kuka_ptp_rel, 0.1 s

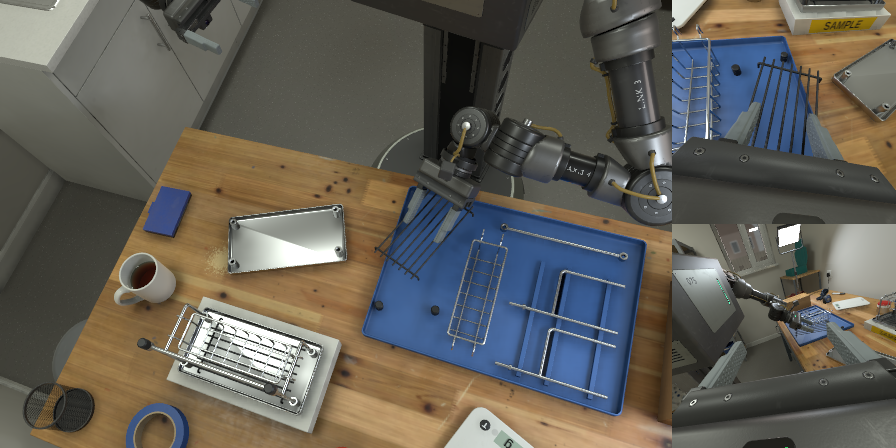R joints 2 56 29 127 -64 52 -111, 343 -291 307, 4 100 -7, 100 -4 -3, 110. L joints 40 40 -74 137 -23 -91 -90, 460 156 64, 79 -10 -61, -19 -98 -9, 62. Torso joints 808. Camera 844 344 1028, -29 -32 -90, -50 86 -15

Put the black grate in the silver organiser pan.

R: PTP_REL {A1 0.15, A2 0.03, A3 -0.04, A4 0.01, A5 0.04, A6 -0.01, A7 0.16}
L: PTP_REL {A1 3.74, A2 0.11, A3 -2.53, A4 -1.35, A5 -2.11, A6 5.66, A7 0.46}
L: GRIP(52.5)
